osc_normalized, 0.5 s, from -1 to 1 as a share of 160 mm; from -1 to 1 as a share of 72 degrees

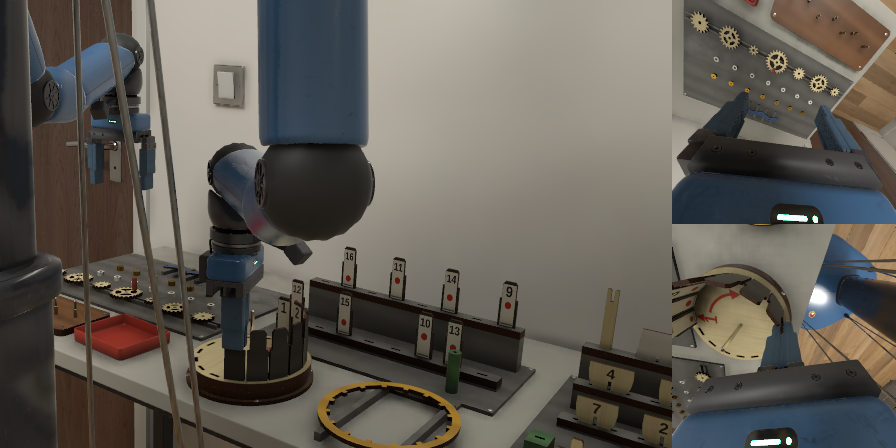R 267 -77 89, 0 0 -100, -99 -14 0, 3. L 565 296 224, 0 0 -100, 0 100 0, 94. Base. Camera -555 -462 455, 93 29 -22, 31 -95 6

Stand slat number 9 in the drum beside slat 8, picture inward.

[0.001, 0.000, 0.022, 0.000, 0.000, 0.000, 0.66, 0.000, 0.000, 0.000, 0.000, 0.000, 0.000, -1.00, 0.000, 0.000, 0.000]
